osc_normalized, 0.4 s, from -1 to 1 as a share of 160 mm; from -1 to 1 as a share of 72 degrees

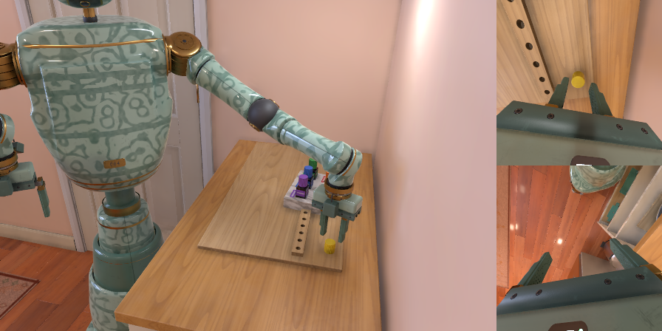R 345 -224 1028, 0 0 -100, 0 100 0, 110. L 538 496 928, -1 0 -100, 83 55 -1, 39. Base. Camera 1207 11 1526, -83 32 -45, 35 94 0

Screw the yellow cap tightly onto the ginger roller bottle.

[0.000, 0.000, 0.000, 0.000, 0.000, 0.000, -1.00, 0.002, -0.002, -0.003, -0.001, 0.004, 0.009, 0.29, 0.000, 0.000, 0.000]
